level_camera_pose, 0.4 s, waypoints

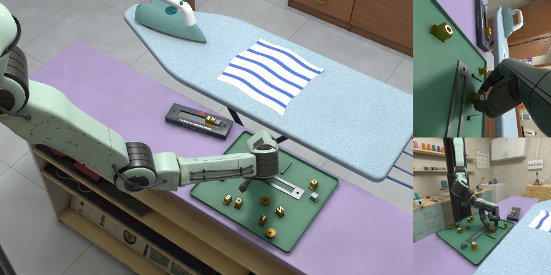R 186 1376 1078, 49 83 26, -42 -4 91, 2, tips 20 40 148, 22 71 150, 8 52 81, -13 49 72. Camera 1408, -1 76 65, 100 1 0
R547844520549583526458496591002t500500500i500500500m500500500r500500500

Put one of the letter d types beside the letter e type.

R545834521550583525460495592000t502518494i502482493m500501495r500502495
